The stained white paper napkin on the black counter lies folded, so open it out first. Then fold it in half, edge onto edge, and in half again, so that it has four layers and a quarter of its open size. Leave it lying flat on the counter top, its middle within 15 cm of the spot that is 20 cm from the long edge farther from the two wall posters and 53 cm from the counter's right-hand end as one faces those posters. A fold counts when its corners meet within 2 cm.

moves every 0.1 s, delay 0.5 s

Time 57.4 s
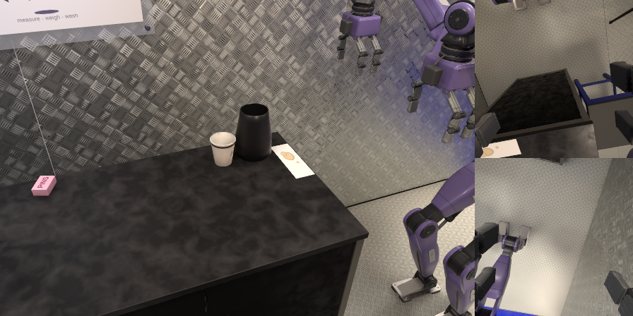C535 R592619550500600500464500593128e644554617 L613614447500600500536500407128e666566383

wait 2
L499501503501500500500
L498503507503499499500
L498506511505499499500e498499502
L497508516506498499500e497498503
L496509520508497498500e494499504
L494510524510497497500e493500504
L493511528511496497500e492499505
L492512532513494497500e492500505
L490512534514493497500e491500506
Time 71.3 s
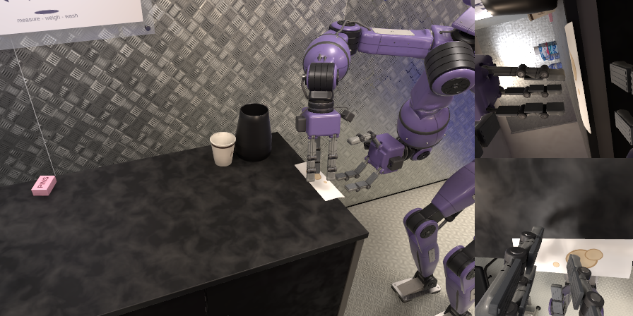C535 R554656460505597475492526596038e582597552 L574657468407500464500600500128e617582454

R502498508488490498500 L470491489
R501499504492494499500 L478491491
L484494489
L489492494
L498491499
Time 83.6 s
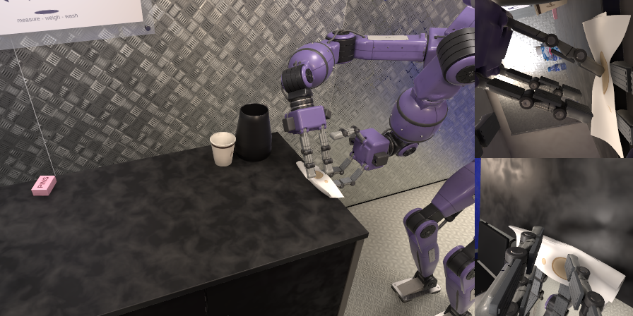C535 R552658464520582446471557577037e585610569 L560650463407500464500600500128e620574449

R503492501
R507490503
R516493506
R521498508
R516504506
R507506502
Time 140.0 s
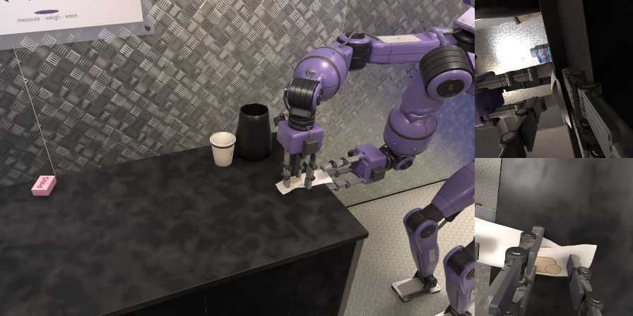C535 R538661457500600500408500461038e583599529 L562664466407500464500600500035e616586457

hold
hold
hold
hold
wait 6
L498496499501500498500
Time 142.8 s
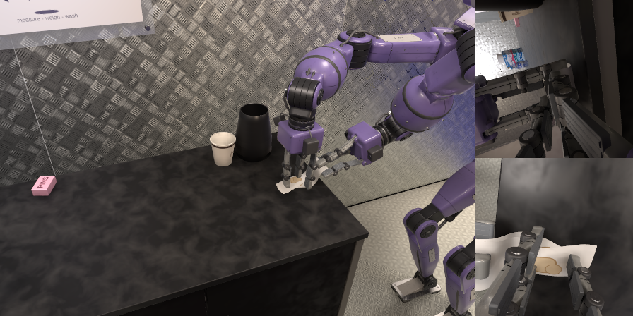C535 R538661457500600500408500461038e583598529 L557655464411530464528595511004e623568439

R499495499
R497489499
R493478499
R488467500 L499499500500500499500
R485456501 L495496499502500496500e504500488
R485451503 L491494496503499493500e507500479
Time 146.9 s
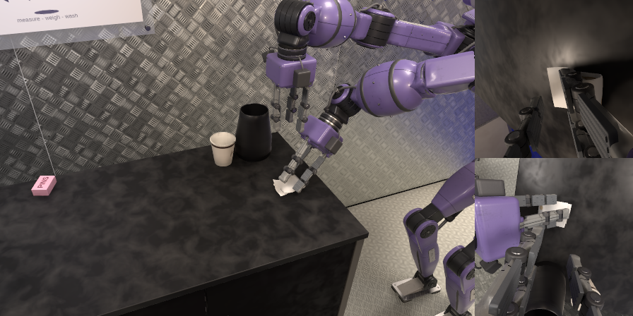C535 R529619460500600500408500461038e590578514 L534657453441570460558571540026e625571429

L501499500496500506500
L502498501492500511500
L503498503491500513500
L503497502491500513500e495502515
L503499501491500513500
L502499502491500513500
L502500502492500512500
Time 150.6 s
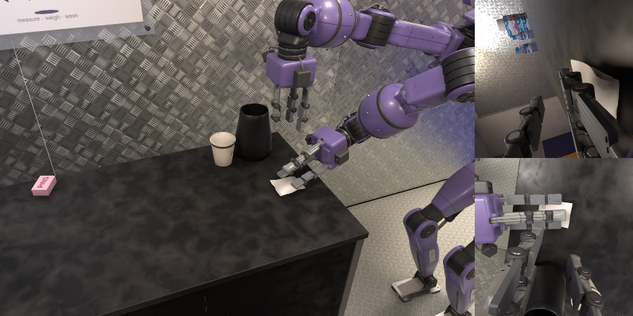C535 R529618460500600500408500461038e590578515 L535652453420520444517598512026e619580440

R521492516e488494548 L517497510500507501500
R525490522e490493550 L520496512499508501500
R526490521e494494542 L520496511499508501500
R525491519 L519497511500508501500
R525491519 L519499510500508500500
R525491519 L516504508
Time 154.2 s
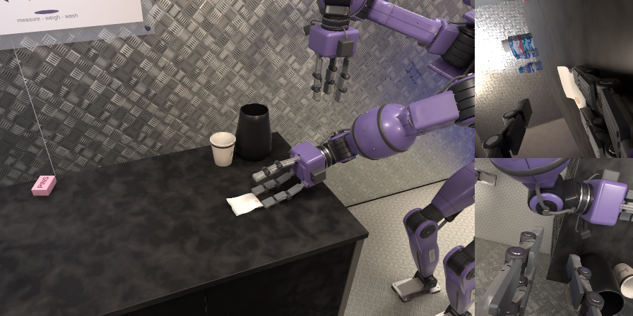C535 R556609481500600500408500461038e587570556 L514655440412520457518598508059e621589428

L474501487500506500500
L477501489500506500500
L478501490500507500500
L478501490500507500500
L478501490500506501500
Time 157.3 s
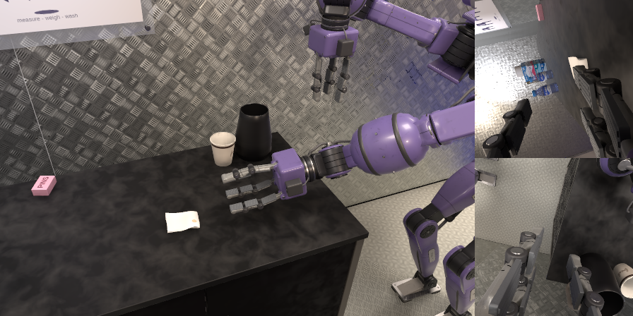C535 R556609481500600500408500461038e587570556 L499644426404519481519598503059e627587415

hold
hold
hold
hold
hold
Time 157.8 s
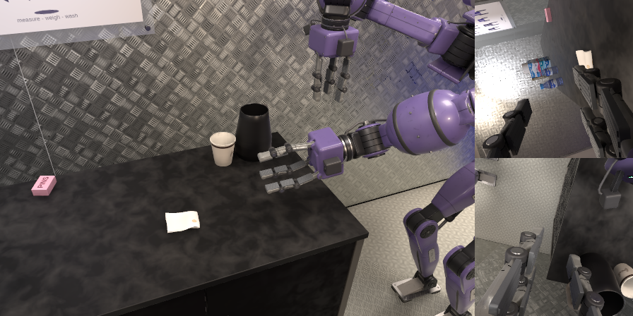C535 R556608481500600500408500461038e587570556 L519632429404519482519598504059e637570407

L500499500
hold
hold
hold
hold
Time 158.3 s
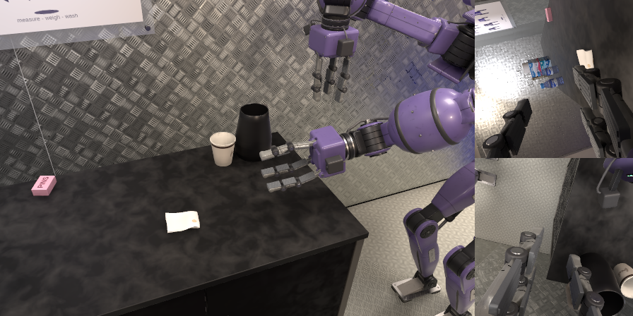C535 R556609481500600500408500461038e587570556 L519632429404519481519598503059e637570407

hold
hold
hold
hold
hold
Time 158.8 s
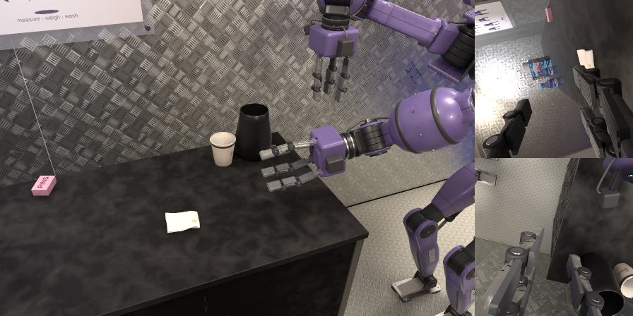C535 R556609481500600500408500461038e587570556 L519631429404519482519598503059e637570407

hold
hold
hold
hold
hold
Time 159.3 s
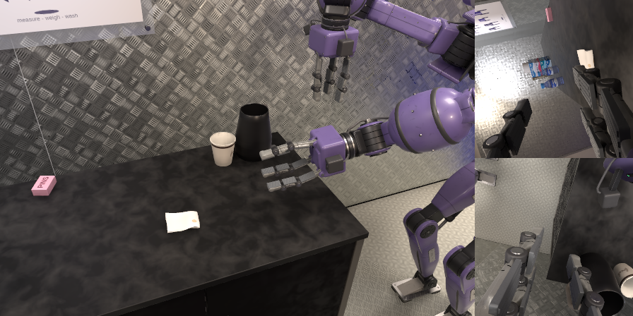C535 R556609481500600500408500461038e587570556 L519631429404519481519598503059e637570407

done
